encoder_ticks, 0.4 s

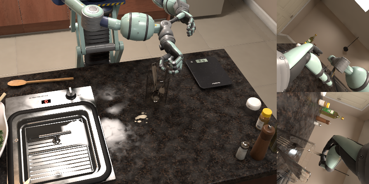R joints 84 -21 -94 55 8 -82 13, 669 172 203, 69 -67 -28, 69 72 -1, 1, tips 17 34 106, 19 55 108, 6 45 63, -10 43 56. L joints -37 30 39 144 77 -25 55, 393 319 228, 61 -79 -7, -79 -59 -16, 96, tips 15 12 123, 21 -106 124, 4 -106 125, -13 -107 122. Torso joints 461. Camera 1706 -290 1144, -69 23 -68, 27 96 5
3002,1804,978,2672,2141,1117,2191,1,17,34,106,19,55,108,6,45,63,-10,43,56,1628,2385,2490,3684,2922,1764,2675,96,15,12,123,21,-106,124,4,-106,125,-13,-107,122,461

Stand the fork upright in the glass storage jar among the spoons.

2952,1799,994,2654,2084,1128,2194,0,17,38,104,20,50,106,6,45,63,-10,43,56,1629,2385,2492,3685,2921,1762,2678,96,15,12,123,21,-106,124,4,-106,125,-13,-107,122,460
